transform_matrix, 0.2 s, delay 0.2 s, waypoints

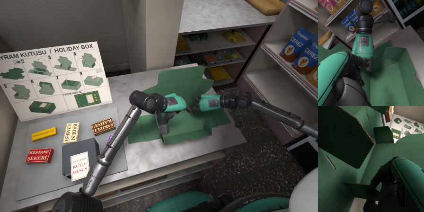R 531 -154 46, 62 2 -78, 3 100 5, 0, tips 17 38 106, 19 51 107, 6 45 63, -10 43 56, -22 42 51. L 444 4 147, 5 -20 -98, -15 97 -21, 71, tips 15 12 123, 15 -104 124, 6 -44 75, -10 -40 66, -22 -40 60. Base. Camera 148 205 696, 54 -21 -81, -29 -95 5
right matrix: -0.784 0.035 0.620 0.531 0.058 0.998 0.018 -0.154 -0.618 0.050 -0.784 0.046; gripper: 0.000; thumb: 0.017 0.038 0.106; index: 0.019 0.051 0.107; middle: 0.006 0.045 0.063; ring: -0.010 0.043 0.056; little: -0.022 0.042 0.051
left matrix: -0.987 -0.154 0.054 0.444 -0.162 0.966 -0.203 0.004 -0.021 -0.210 -0.978 0.147; gripper: 0.071; thumb: 0.015 0.012 0.123; index: 0.015 -0.104 0.124; middle: 0.006 -0.044 0.075; ring: -0.010 -0.040 0.066; little: -0.022 -0.040 0.060
base: 0.000 0.000 0.000

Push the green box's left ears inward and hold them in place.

right matrix: -0.788 0.032 0.615 0.531 0.056 0.998 0.020 -0.154 -0.613 0.050 -0.788 0.040; thumb: 0.019 0.049 0.100; index: 0.023 0.038 0.099; middle: 0.006 0.044 0.064; ring: -0.010 0.042 0.056; little: -0.021 0.042 0.051
left matrix: -0.996 -0.015 0.083 0.404 -0.053 0.878 -0.476 0.029 -0.065 -0.479 -0.876 0.139; thumb: 0.015 0.012 0.124; index: 0.015 -0.105 0.124; middle: 0.005 -0.044 0.074; ring: -0.010 -0.040 0.065; little: -0.021 -0.040 0.060
